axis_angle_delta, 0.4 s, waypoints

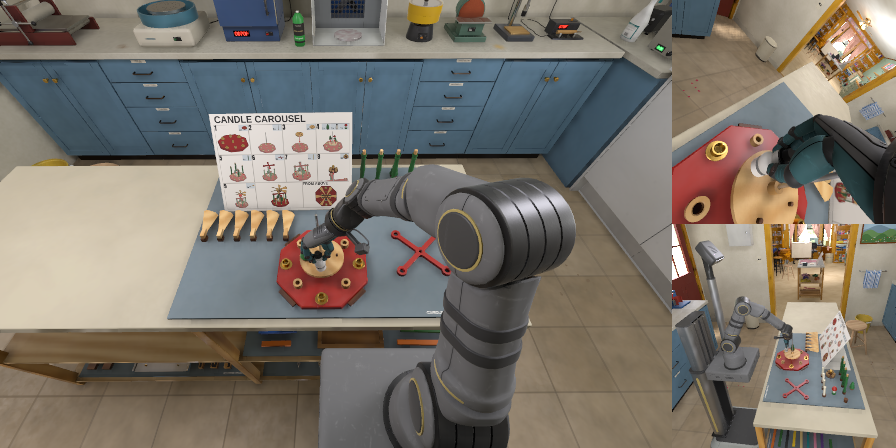R 380 202 129, -1 -3 -100, -3 100 -3, 12, tips 13 26 104, 20 50 105, 5 51 105. Base. Head 0 52. Camera 15 159 721, 62 0 -78, 0 -100 0

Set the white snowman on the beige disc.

position: 0.1 -0.3 -0.2; rotation: -0.62 0.34 -0.71 0.4; gripper: 0.0; thumb: 0.1 0.8 -0.2; index: -0.1 -0.4 -0.1; middle: 0.0 -0.5 -0.2
base: 0.0 0.0 0.0
head: -0.1 0.0
